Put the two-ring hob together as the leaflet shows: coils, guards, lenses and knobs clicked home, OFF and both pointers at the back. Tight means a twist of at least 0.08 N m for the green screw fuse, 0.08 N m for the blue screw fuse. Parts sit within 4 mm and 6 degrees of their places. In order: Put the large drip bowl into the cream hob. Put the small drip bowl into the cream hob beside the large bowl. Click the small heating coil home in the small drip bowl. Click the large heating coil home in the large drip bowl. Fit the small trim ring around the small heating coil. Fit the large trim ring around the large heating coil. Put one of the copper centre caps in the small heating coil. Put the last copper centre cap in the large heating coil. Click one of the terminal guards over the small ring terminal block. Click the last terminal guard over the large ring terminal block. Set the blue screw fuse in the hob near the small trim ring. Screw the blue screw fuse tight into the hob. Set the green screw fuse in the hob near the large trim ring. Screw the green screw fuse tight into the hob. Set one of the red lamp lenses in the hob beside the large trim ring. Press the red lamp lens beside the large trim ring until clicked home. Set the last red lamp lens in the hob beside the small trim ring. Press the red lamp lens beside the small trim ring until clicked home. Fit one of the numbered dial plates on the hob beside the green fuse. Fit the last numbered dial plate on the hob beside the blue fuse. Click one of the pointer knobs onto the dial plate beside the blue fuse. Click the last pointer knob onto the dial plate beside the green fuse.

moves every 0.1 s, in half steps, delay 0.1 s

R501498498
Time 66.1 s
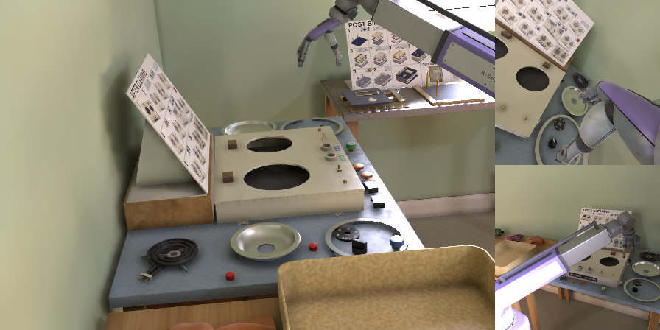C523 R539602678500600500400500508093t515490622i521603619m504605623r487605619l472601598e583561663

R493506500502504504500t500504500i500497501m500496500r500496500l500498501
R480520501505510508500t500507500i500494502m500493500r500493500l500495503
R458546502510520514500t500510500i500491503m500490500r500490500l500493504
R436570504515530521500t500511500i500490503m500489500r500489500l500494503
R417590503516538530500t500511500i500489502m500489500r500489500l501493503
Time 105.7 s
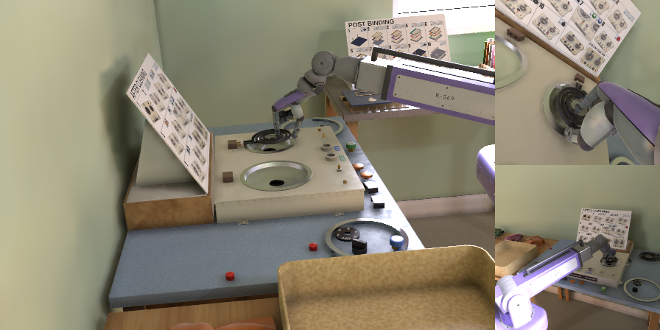C523 R509642639494600497401495514013t515522622i515568623m507532570r492529564l482531557e562598629

R496498500
hold
hold
hold
R500500500501500503500
R497502501
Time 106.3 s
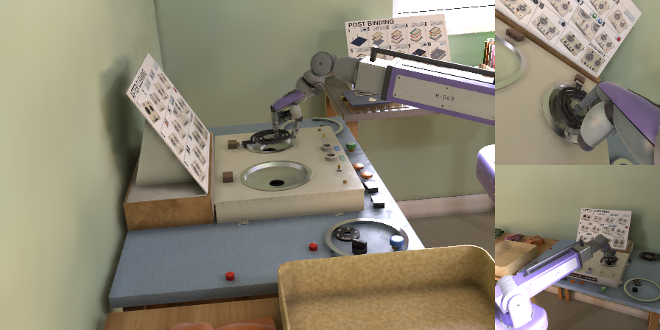C523 R508642639494600497401494514013t515522622i515568623m507532570r492529564l482531557e561598629

R496506500501498506500
R496506500500498507500
R494504501500500507500
R492502502
R488500500
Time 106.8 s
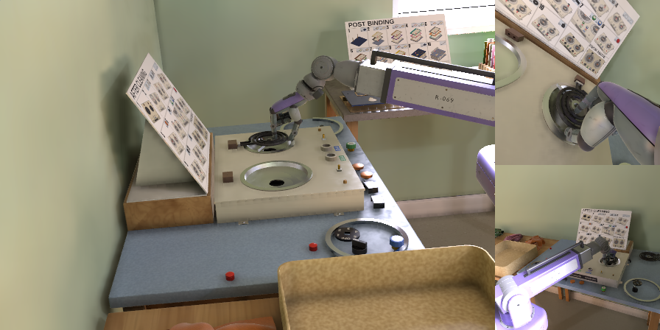C523 R506644639490599497401490513014t515521622i515568623m507532570r492529564l482531557e562601629

R487498499t505538484i506466487
R484498499
R484498499i505470489
R487498499
Rt505543484i504474490
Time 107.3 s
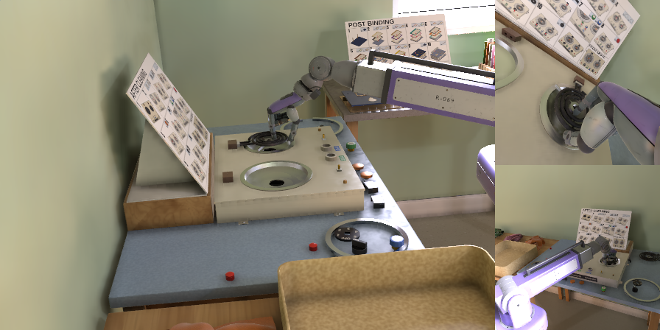C523 R505644639490599497401490514017t516516622i516562622m507532570r492529564l482531557e560601629

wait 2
R502500497
R514500497
R517500496
R514498497t505541483i503468488
Rt505537484i504464487
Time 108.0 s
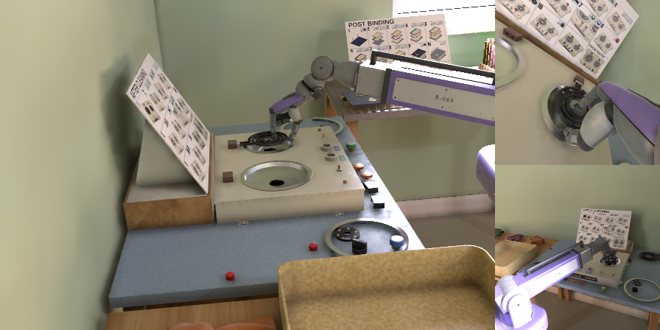C523 R506644639489599497401490514014t516522622i518568623m507532570r492529564l482531557e562601629

hold
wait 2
R503500502t505526490i505470492r500500499l501500500
Rt501509498i501489499
Rt500499500i500501500r499500500l500500501
R504498500r499500500l500500501
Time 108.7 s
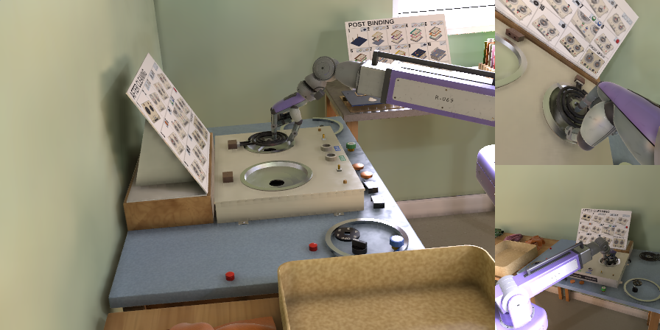C523 R507644639489599497401489513013t516524622i515572623m507532570r492529564l483531556e562601629

Rt500499500r499500500
R502494501i499500500r500500499
R499484502t500497500i500502500
R497472501t500495500i500504500m500500504r500500503l501500504
R496460500t500496500m500500507r500501507l500500504
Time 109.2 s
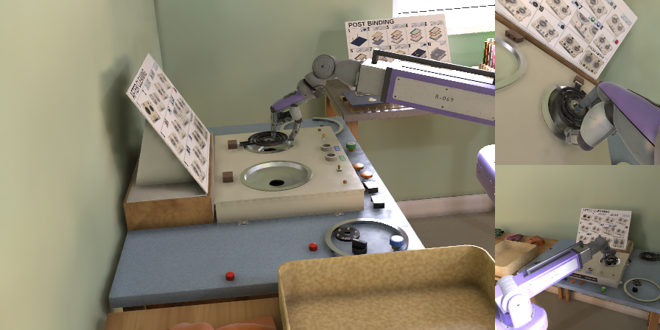C523 R507642639489599497401490513017t515521622i515574623m507533570r492528564l482531557e562600629

R496456500t500499500i500501500m500502512r500501505l500501509
R498470499i500499500r500503506l500501505
R500488500r500502507l500501505
Rt500501500m499501503r500501506
Rm499501503l500501506
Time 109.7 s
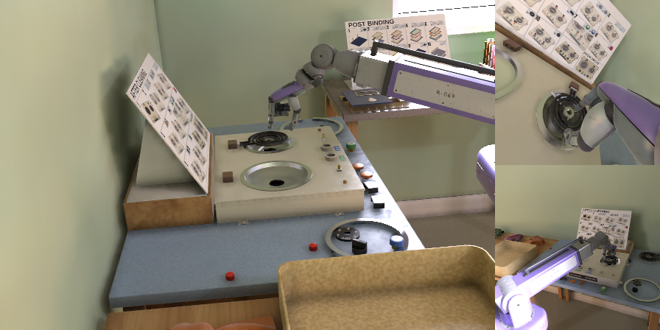C523 R506636639489599497401490514021t515519622i515576623m507534582r492531575l482531565e561594629

Rr500500502
Rm500501503 B503497500
R502498501m500501502 B511487500
B521475500
Rm500501501 B528466500
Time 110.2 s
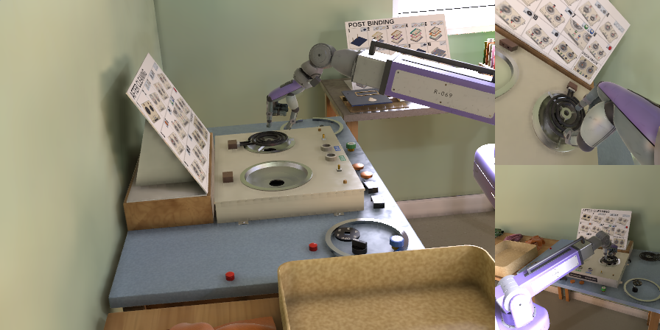C523 R504635642489599497401489513021t515519622i515576623m506536586r492531578l482532570e560594631

B529463500
B525468500
B517480500
hold
hold
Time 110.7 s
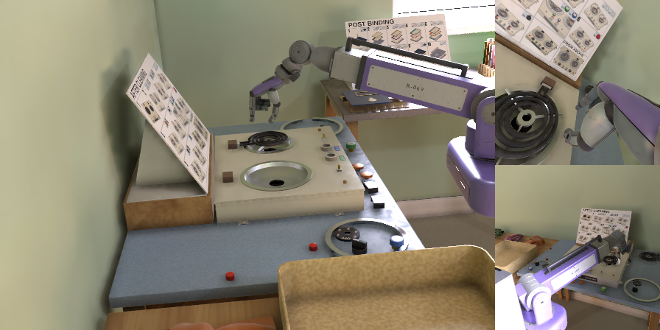C523 R492636659489599497401490513022t515519622i515576623m506536587r492531578l482532570e548594648

hold
hold
hold
hold
R487502508500504500500t500502500i500497500
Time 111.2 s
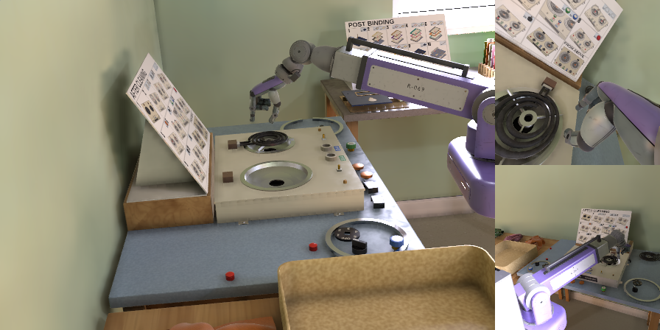C523 R493636658489599497401490513022t515519622i515576623m506536587r492531578l482532570e548594648

R468504520500510500500t500499500i500501500
R440510537501516498500t500495500i500505500
R419514552502522497500t500491500i500509500
R403518561502528497500
R397518564501530498500
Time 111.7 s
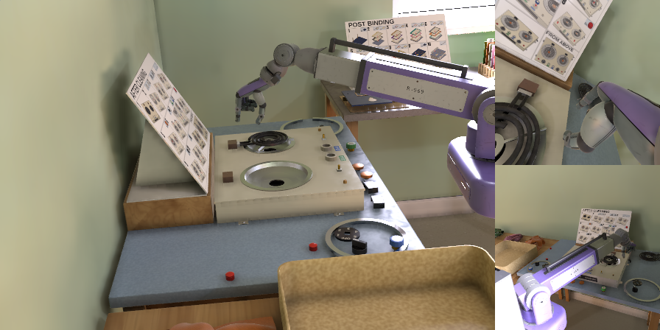C523 R480638666491600499404492526029t515514622i515581623m506536587r492531578l482532570e537595652

R394518567501530498500
R394518567503530499500
R395518566504530498500
R397518564504530498500
R412524555503526499500
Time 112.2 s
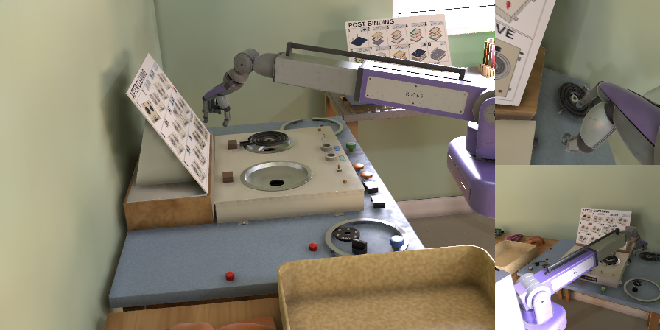C523 R455643681494600501412494547033t515511622i515583623m506536587r492531578l482532570e508598660

R430528545503522502500
R459524526503514502500
R481518511
R496510502
hold
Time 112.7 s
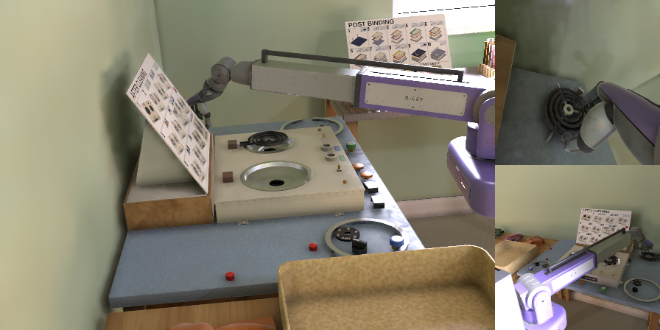C523 R440650690494600504420493560033t515511622i515583623m506536587r492531578l482532570e490603665

R503498499500500500500
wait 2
R503512499
R504528498
R504540498
R503542499
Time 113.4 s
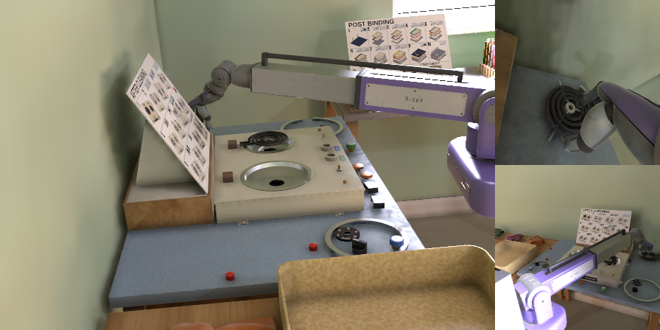C523 R440653690495600504420493560033t515511622i515583623m506536587r492531578l482532570e490606665

R503534499
R503520499
R503508499
hold
hold
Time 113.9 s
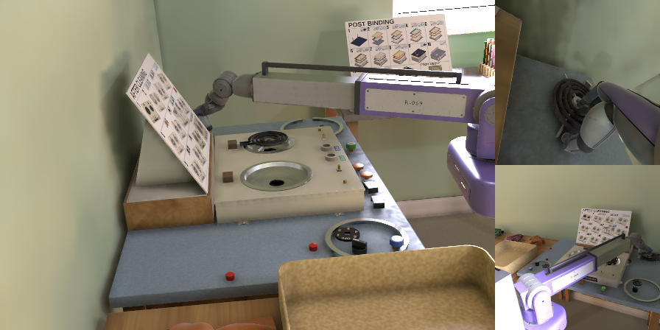C523 R440660690494600504420493560034t515511622i515584623m506536587r492531578l482532570e491613664

Rt500503500i500501500
Rt500505500
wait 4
Rt500504499i500493500m500500499r500500499
Rt501518496i502478499m500498496r500499497l501500498
Rt502530491i503465495r500499496l502499496
Rt503533490i504463494m500498496r500499496
Rt503534488i504462492m500498496r500499496l502499496
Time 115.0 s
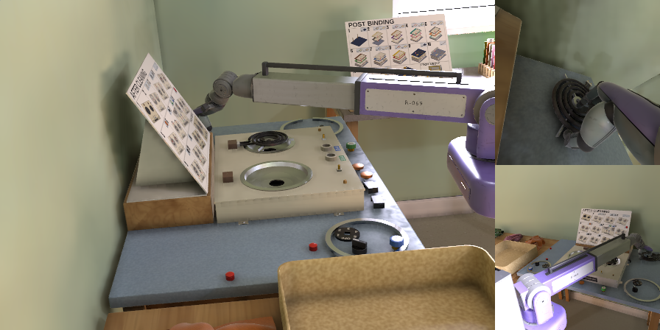C523 R440660690494600504420493560026t515517622i515582623m506535584r492530576l482532568e491613664

Rm500498496r500499496l501499496
Rm500499496r500499496l501499496
Ri503462492m500499496r500499496l501499496
Rm501499496r500499496l501500497
Rt504534488m501499496r500499496l501500497
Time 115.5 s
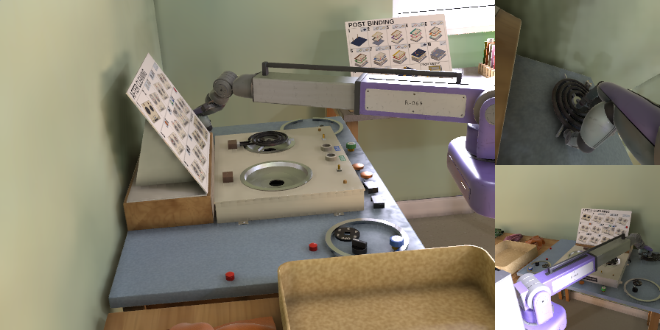C523 R440660690494600504420493560024t515518622i515581623m506533578r492529571l484530561e491613664

Rm500499496r500499496
hold
R502496501m500500497r500500496l500501499
R500490500
R500474500
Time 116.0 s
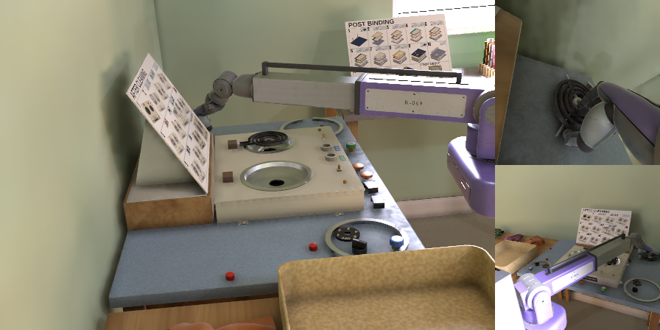C523 R440660690494600504420493560024t516517622i514581623m507532573r492528567l484530558e491613664

R500460500t502534488m500501498r500501497
R503454499
R503460499
R503474499
hold
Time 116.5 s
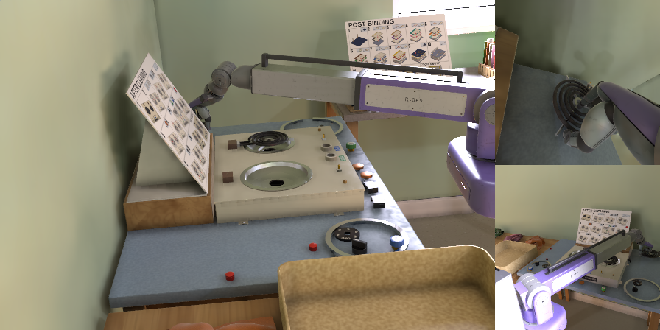C523 R440652690495600504420494560024t516517622i513581623m507533570r492529565l483531557e491606664

hold
hold
B497500500
Rt501534488 B487498500
R503494499 B473496500
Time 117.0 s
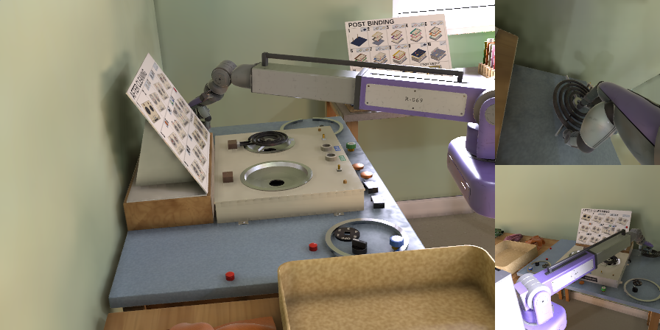C523 R440652690495600504420494560024t516517622i513581623m507533570r492529565l483531557e491605664

B460494500
B449493499
B442492499
B438491499
B438491500
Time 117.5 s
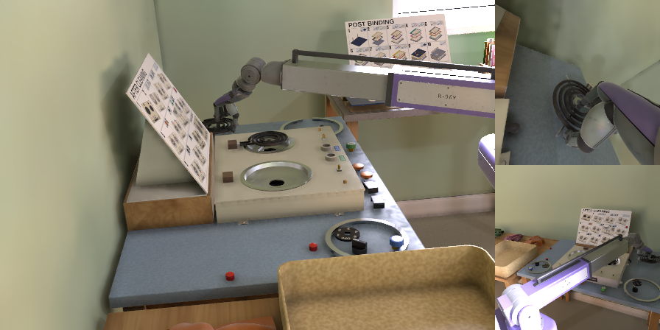C523 R462652692495600504421494560024t515517622i513581623m507533570r492529565l483531557e513605666

B442492500
B449493500
Rt501534488 B459494499
B472496500
B485498500
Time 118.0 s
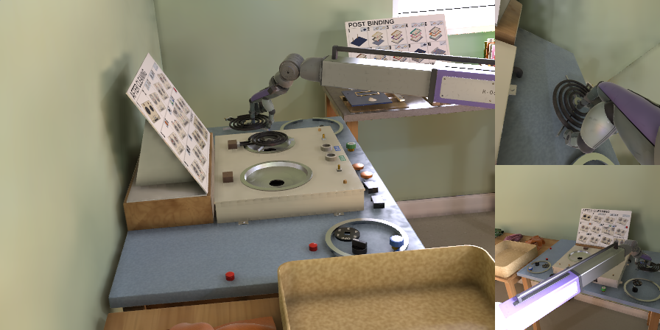C523 R493652694495600504421493561024t514517622i513581623m507533570r492529565l483531557e541605668

hold
hold
hold
hold
R506486487502498501500
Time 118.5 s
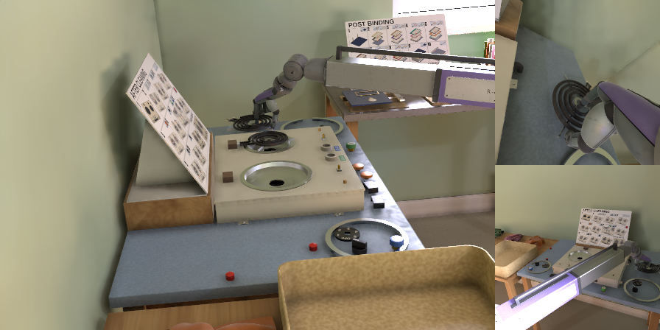C523 R495652694495600504421494560024t513517622i513581623m507533570r492529565l483531557e545605668

R510476470502494501500
R514460445500488500500
R520448425500482500500
R524444408500478500500
R525444399499478502500
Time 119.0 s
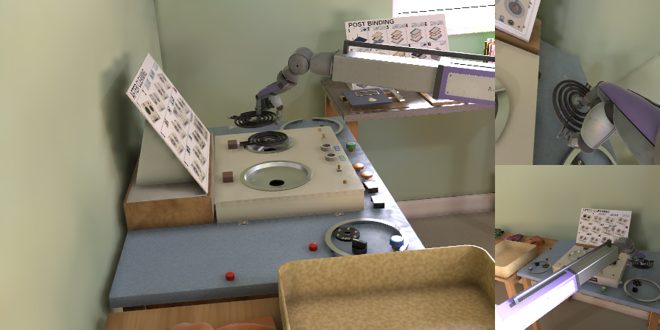C523 R498644682495600504415494553024t513517622i513581623m507533570r492529565l483531557e549600661

R524454396499478502500
R525462392499476502500
R527476391500474500500
R528482387500474500500
R527488389500474500500
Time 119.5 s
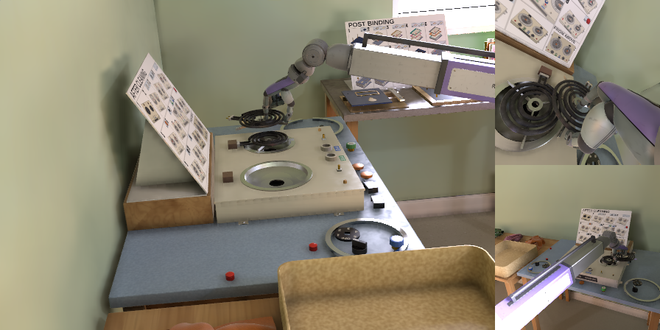C523 R504635655494600502406494534024t513517622i513581623m507533570r492529565l483531557e558592643

R528492387500474500500
R528498387499474502500
R528500387499476502500
R528502387499474502500
R528500387499474502500t505534488
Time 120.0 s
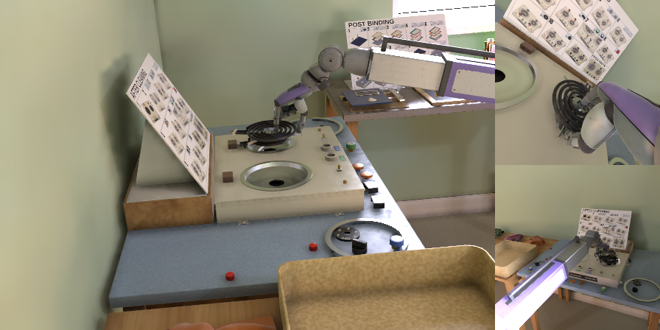C523 R511635626493600501401493513024t513517622i513581623m507533570r492529565l483531557e566591624

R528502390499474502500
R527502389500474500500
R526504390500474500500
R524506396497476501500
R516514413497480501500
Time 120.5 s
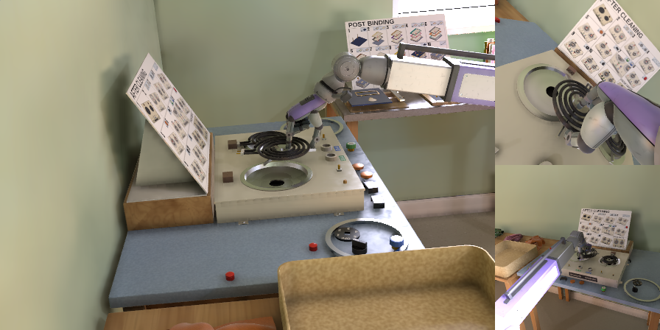C523 R517636600493600501401493492024t514517622i513581623m507533570r492529565l483531557e573593605

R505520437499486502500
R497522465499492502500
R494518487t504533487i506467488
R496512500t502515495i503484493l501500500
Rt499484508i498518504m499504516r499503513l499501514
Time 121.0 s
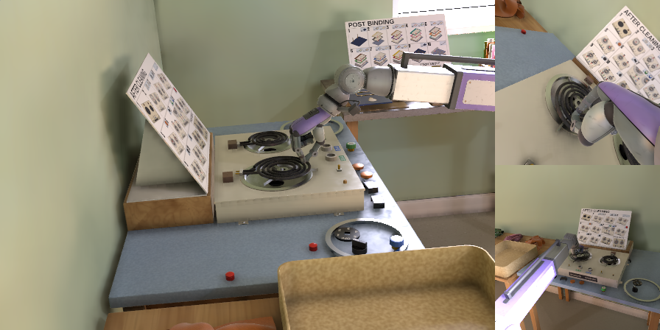C523 R519641586493600499402493481000t516543614i518552619m507533570r493529565l483531557e574597596

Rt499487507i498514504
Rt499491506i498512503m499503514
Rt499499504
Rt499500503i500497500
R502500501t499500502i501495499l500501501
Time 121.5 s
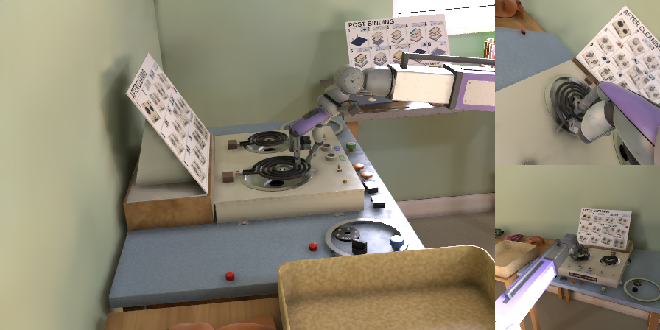C523 R518641586493600499402493481000t516540620i515566623m506536587r492532578l482532570e573597596

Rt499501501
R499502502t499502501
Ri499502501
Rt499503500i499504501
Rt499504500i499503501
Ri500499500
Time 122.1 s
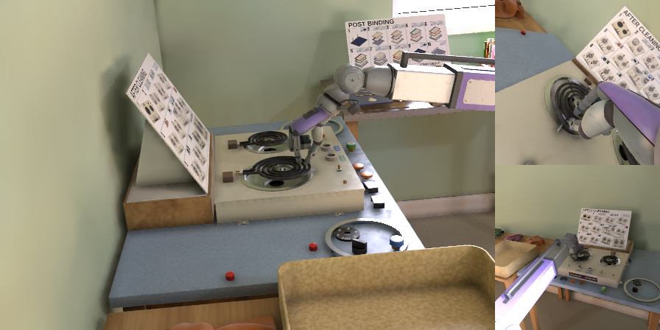C523 R518641586493600499402493481000t516540622i515564622m506537587r492532578l482532571e573597596

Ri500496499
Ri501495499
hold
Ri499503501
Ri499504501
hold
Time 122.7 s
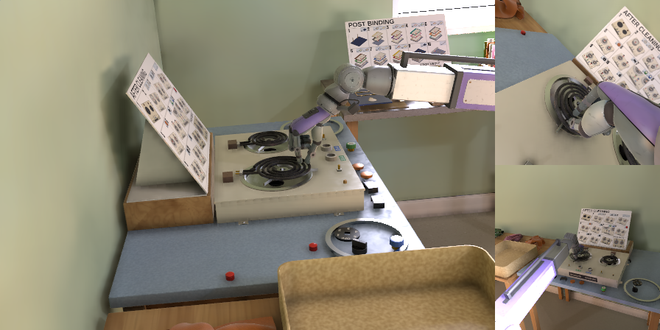C523 R518641586493600499402493481000t516541623i516562622m506537587r492532578l482532571e573597596

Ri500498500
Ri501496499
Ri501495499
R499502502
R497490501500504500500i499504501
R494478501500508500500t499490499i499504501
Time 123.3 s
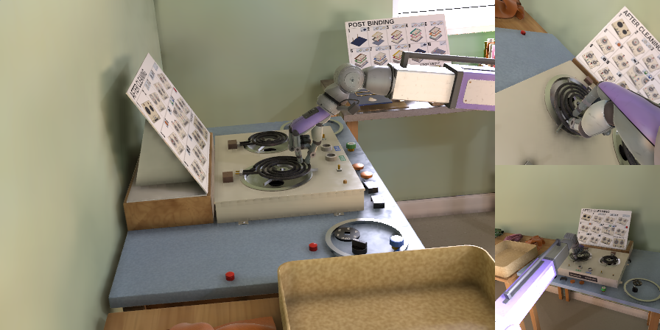C523 R518641586493600499402493481000t516540623i516559621m506537587r492532578l482532571e573597596

R493464503500512500500t499487498i499507501
R492462505499514502500t499485499i499508501
R494478506499512502500t500487500i499510501
R497494505500508500500t500488500i499511500
Rt500488500i500511500
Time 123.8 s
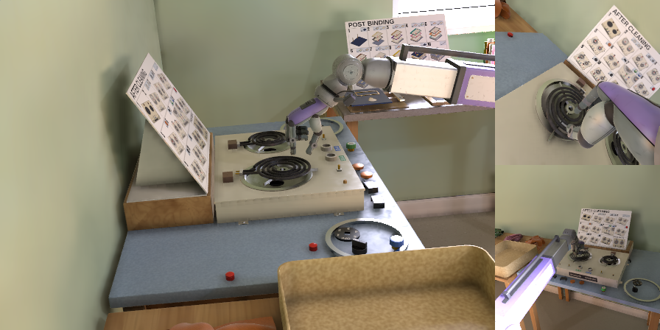C523 R516635586492600499401492491012t515526622i515569623m506536587r492532578l482532571e572592594

R502500501t500489500i500511500
hold
hold
R502512501i500502500
R502526501
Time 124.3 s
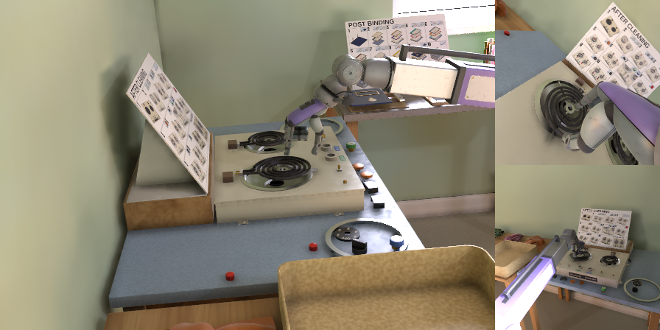C523 R516635586493600499401493492032t515512622i515583623m506536587r492532578l482532571e572592594

R503538502t500499500
R503540502500502500500
R503532502
R502520501
R502508501
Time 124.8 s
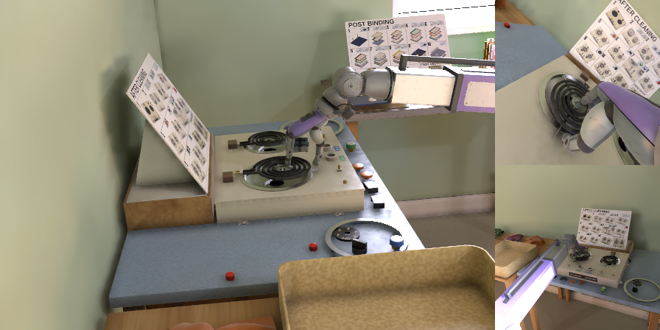C523 R516643586493600500400493493033t515511622i515583623m506536587r492532578l482532571e572599594

hold
Rt500502500i500501500
Rt500506500
hold
Rt500503500
Rt500499500
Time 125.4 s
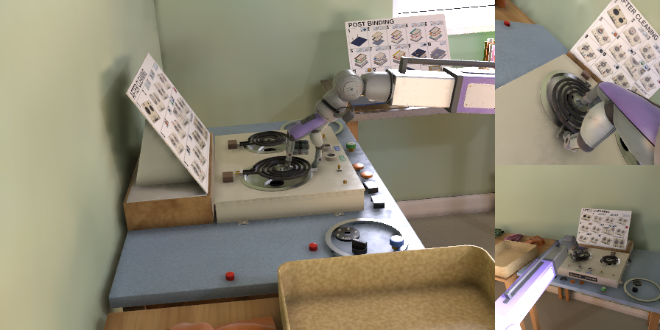C523 R516645586493600500401493493031t515514622i515584623m506536587r492532578l482532571e572600594

Rt501509498i501487500m500499498r500499498l501500499
Rt502523494i502472498m501498496r500499496l501499496
Rt504534489i504461494l502499496
Rm500498496r500499496l502499496
Rt504534489i504463493m500498496r500499496l502500496
Rm500498496r500499496l501499496
Rm500499496r500499496l501499496
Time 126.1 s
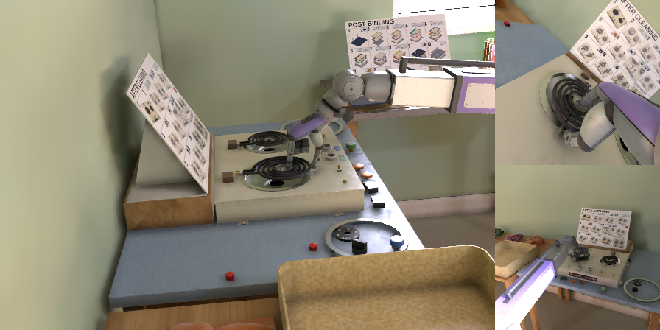C523 R516644586493600500401493493025t515518622i516581623m506534582r492531574l483531565e572600594

Rm500499496r500499496l501499496
Rt504534488m500499496r500499496
Rm500499496r500499496l500500498
Rm500499496r500499496l500500498
R502500501
R502496501m500500497r500500496l500501499
R503492499500498500500
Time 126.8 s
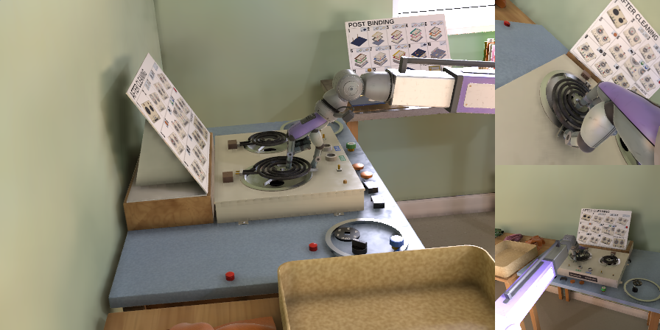C523 R516644586493600500401493493023t515517622i516581623m507531573r492528567l483530558e572600594

R501490498500494500500
R502488497499488502500m500501498r500500497l501500500
R500488496499484502500
R502492497499484502500
R501496498500490500500
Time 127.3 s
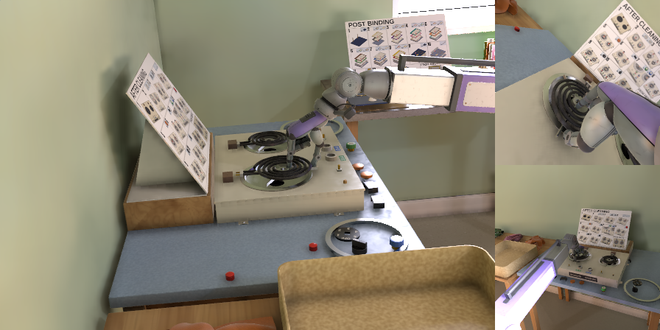C523 R516643585493600499401493484024t515517622i516580623m507532570r492529564l483531557e572598595

R503496499500494500500
R502494501499498502500
hold
hold
hold
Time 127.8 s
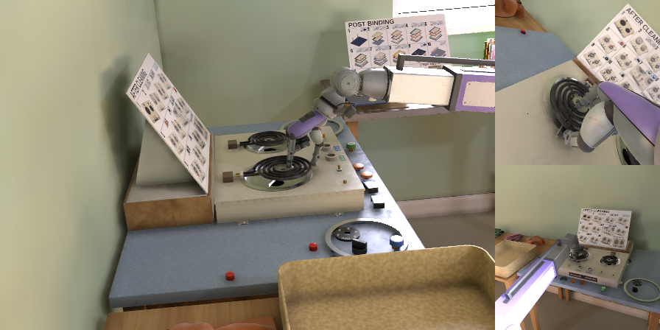C523 R516643585493600498402493481024t515517622i516580623m507532570r493528564l483531556e571598596

hold
hold
R503496502
hold
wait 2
R498490503498500496500
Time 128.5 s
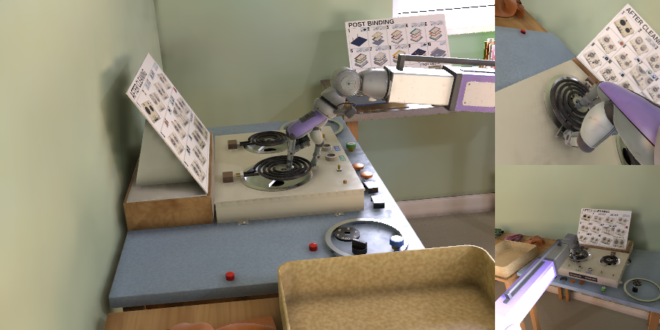C523 R516643585493600498402493481024t515517622i516580623m507532570r493528564l483531556e571598596

R493486503497498493500
R493488503497498493500
R496494502
R499496502
hold
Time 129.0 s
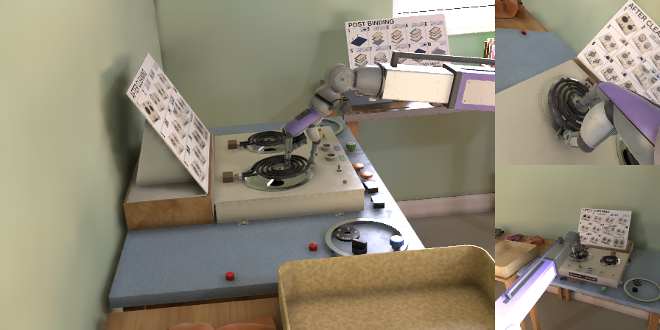C523 R515642585498600497402497480024t515517622i516580623m507532570r493528564l483531556e568596597

hold
hold
R502496501
R499496502
R494496501
R493496500
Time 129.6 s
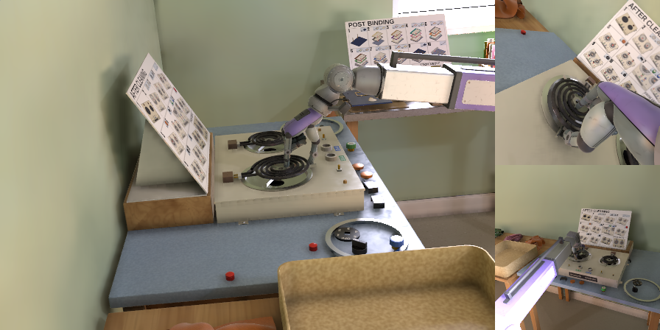C523 R514642585498600497402497480024t515517622i516580623m507532570r493528564l483531556e567596597

hold
hold
R502496501
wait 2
R501498503500502504500
R499502502
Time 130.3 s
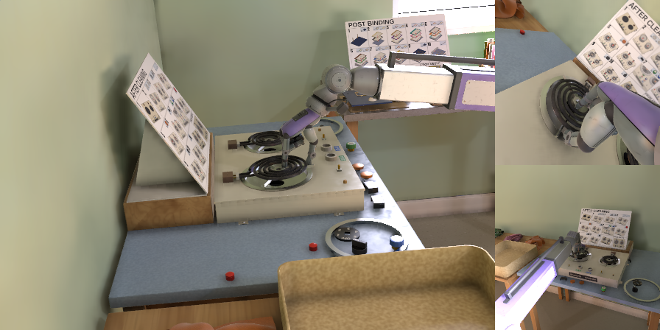C523 R513642585498600497402497480024t515517622i516580623m507532570r493528564l483531556e566596597

R499506502500500507500
R496506502499500509500
R494504501
R492500502500500504500
R490498501
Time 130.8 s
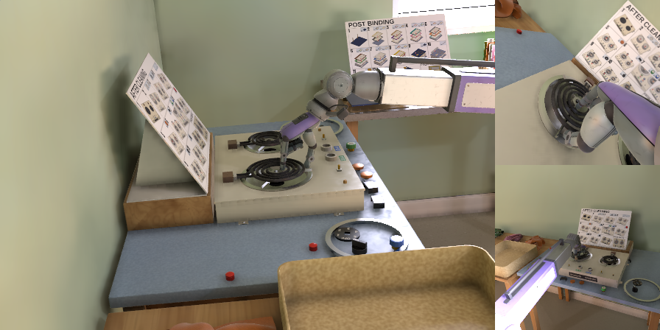C523 R512644585493600497402493481024t515517622i516580623m507532570r493528564l483531556e567599597

R487496501
R486496500i503468493
R486496500
R487496501i502472494
hold
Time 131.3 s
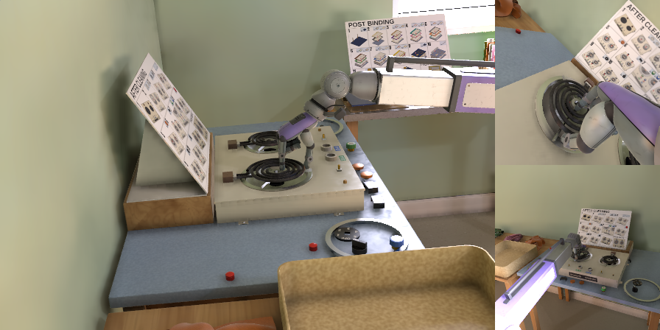C523 R510644585493600497402493480027t516511623i517574623m507532570r493528564l483531556e565599597

Ri503470492
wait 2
R488498500
R487498499
R484498499
R483498501
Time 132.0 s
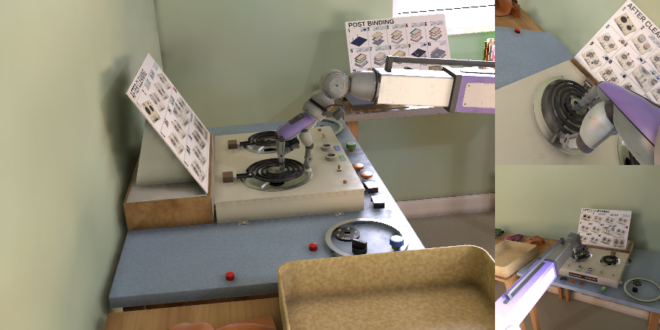C523 R510644585494600497402493481028t517509624i518572623m507532570r493528564l483531556e564599597

R484498499
hold
hold
R503498499
R518498502
R521498501
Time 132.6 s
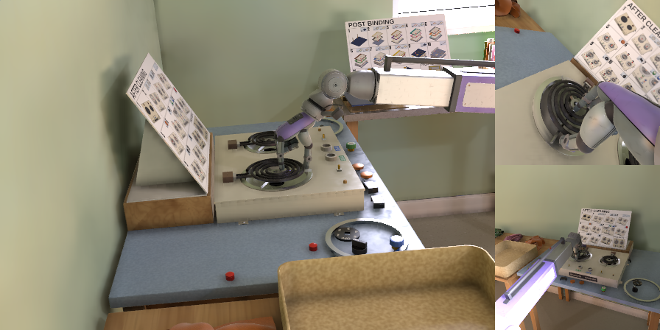C523 R509644585494600497402493481028t517508624i518572623m507532570r493528564l483531556e564599597

R516498501t502537488i501467491
Rt502533490i501465492
hold
hold
hold
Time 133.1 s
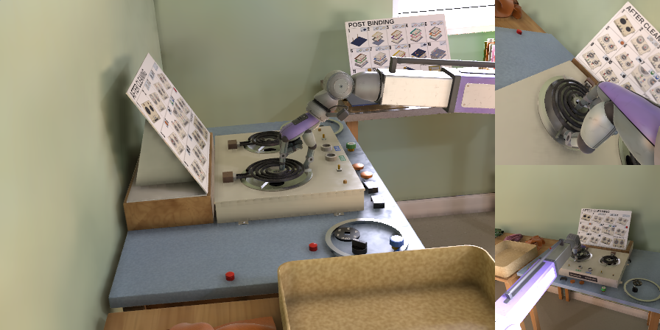C523 R511644585492600497402492481025t514516622i515580623m507532570r493528564l483531556e567600597

hold
R505498503t502516497i502480498r500500499
Rt500499500i500499500r499500500l499500500
Ri500501500r499500500l499500500
Rt500499500r500500499l501500500
R503496502t500499500i500499500r501500500l501500500
R503492502t500499500i500499500
